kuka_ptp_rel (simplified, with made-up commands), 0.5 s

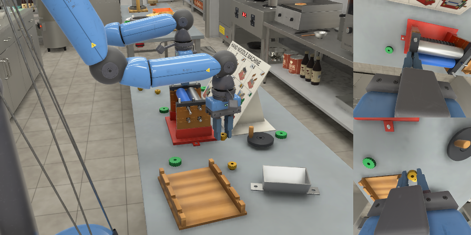R joints 7 17 74 0 -91 -96, 539 -273 86, 0 0 -100, 100 -2 0, 26. L joints -22 24 78 0 -101 8, 544 31 162, 0 -1 -100, -23 -97 1, 6. Torso joints 831. Base. Camera 64 -1124 600, 32 85 -42, 93 -37 -4

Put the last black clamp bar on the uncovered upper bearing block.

R: PTP_REL {A1 -0.02, A2 0.07, A3 -0.12, A4 -0.01, A5 0.03, A6 0.02}
R: GRIP(0.2)
L: PTP_REL {A1 -0.03, A2 -0.02, A3 -1.10, A4 -0.06, A5 1.00, A6 -0.01}
L: GRIP(22.3)
